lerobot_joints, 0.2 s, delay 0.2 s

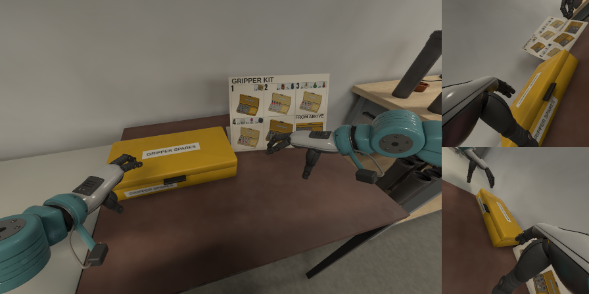R joints 80 92 -75 132 85 -34 4, 442 -280 152, 21 16 -96, 76 60 26, 96, tips 15 -12 123, 21 105 125, 4 106 125. L joints 101 60 -111 143 3 -61 85, 480 143 137, 50 -11 -86, -77 40 -50, 96, tips 15 13 123, 21 -105 124, 4 -106 126. Torso joints 253. Base. Head -14 41. Camera 172 -21 495, 73 -19 -66, -25 -97 0
{"right_j1.pos": 80.1, "right_j2.pos": 92.0, "right_j3.pos": -74.7, "right_j4.pos": 131.9, "right_j5.pos": 84.6, "right_j6.pos": -34.0, "right_j7.pos": 3.6, "right_grip.pos": 100, "right_thumb_x.pos": 15.3, "right_thumb_y.pos": -12.5, "right_thumb_z.pos": 122.9, "right_index_x.pos": 21.3, "right_index_y.pos": 104.5, "right_index_z.pos": 124.6, "right_middle_x.pos": 4.0, "right_middle_y.pos": 106.3, "right_middle_z.pos": 125.5, "left_j1.pos": 101.0, "left_j2.pos": 59.5, "left_j3.pos": -111.5, "left_j4.pos": 142.7, "left_j5.pos": 2.9, "left_j6.pos": -61.0, "left_j7.pos": 85.2, "left_grip.pos": 100, "left_thumb_x.pos": 14.9, "left_thumb_y.pos": 12.6, "left_thumb_z.pos": 122.8, "left_index_x.pos": 21.0, "left_index_y.pos": -105.4, "left_index_z.pos": 123.8, "left_middle_x.pos": 4.1, "left_middle_y.pos": -106.1, "left_middle_z.pos": 125.6, "t1.pos": 253.3, "forward.pos": 0.0, "left.pos": 0.0, "turn_left.pos": 0.0, "pan.pos": -14.4, "tilt.pos": 41.3}

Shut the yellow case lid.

{"right_j1.pos": 80.0, "right_j2.pos": 91.8, "right_j3.pos": -74.8, "right_j4.pos": 131.8, "right_j5.pos": 84.3, "right_j6.pos": -33.9, "right_j7.pos": 3.6, "right_grip.pos": 100, "right_thumb_x.pos": 15.7, "right_thumb_y.pos": -12.7, "right_thumb_z.pos": 123.3, "right_index_x.pos": 21.3, "right_index_y.pos": 105.8, "right_index_z.pos": 124.6, "right_middle_x.pos": 4.1, "right_middle_y.pos": 106.7, "right_middle_z.pos": 125.4, "left_j1.pos": 115.5, "left_j2.pos": 72.3, "left_j3.pos": -117.1, "left_j4.pos": 140.7, "left_j5.pos": 26.1, "left_j6.pos": -42.3, "left_j7.pos": 66.4, "left_grip.pos": 100, "left_thumb_x.pos": 14.8, "left_thumb_y.pos": 12.9, "left_thumb_z.pos": 123.2, "left_index_x.pos": 20.9, "left_index_y.pos": -104.7, "left_index_z.pos": 124.3, "left_middle_x.pos": 4.2, "left_middle_y.pos": -106.0, "left_middle_z.pos": 125.7, "t1.pos": 254.2, "forward.pos": -0.1, "left.pos": -0.1, "turn_left.pos": 0.0, "pan.pos": -14.5, "tilt.pos": 41.3}
